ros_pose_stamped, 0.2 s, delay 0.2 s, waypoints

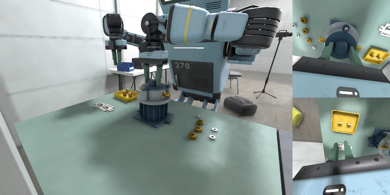R 429 -297 221, -1 0 -100, -30 95 0, 18. L 483 0 173, 1 0 -100, 1 -100 0, 50. Base. Camera 915 335 311, -71 -61 -36, -65 76 -1
right_pose: {position: {x: 0.4292, y: -0.2973, z: 0.2212}, orientation: {x: 0.152, y: -0.988, z: 0.000, w: 0.003}}
right_gripper: {position: 0.0178}
left_pose: {position: {x: 0.4834, y: -0.0004, z: 0.1735}, orientation: {x: -1.000, y: -0.003, z: -0.004, w: 0.002}}
left_gripper: {position: 0.0499}
base: {forward: 0.0000, left: 0.0000, turn_left: 0.000}

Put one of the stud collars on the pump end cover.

right_pose: {position: {x: 0.4291, y: -0.2972, z: 0.2213}, orientation: {x: 0.156, y: -0.988, z: 0.003, w: 0.004}}
left_pose: {position: {x: 0.4804, y: 0.0304, z: 0.2089}, orientation: {x: -1.000, y: -0.002, z: -0.002, w: -0.002}}
left_gripper: {position: 0.0375}
base: {forward: -0.0004, left: 0.0006, turn_left: 0.000}
